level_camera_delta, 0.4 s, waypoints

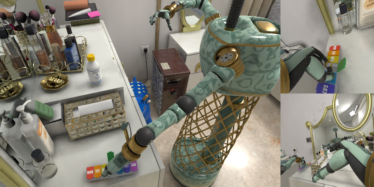R 101 406 908, -2 41 -91, -89 -42 -17, 81, tips 13 -10 103, 18 89 104, 3 90 105. L -109 673 322, -26 94 23, 65 -1 76, 9, tips 14 -23 90, 15 -53 92, 5 -37 57. Camera 1614, -1 69 73, 100 1 0

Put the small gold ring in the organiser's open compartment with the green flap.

R500500500500500500500 L500505500500500500498t500499499i500503499m500500499
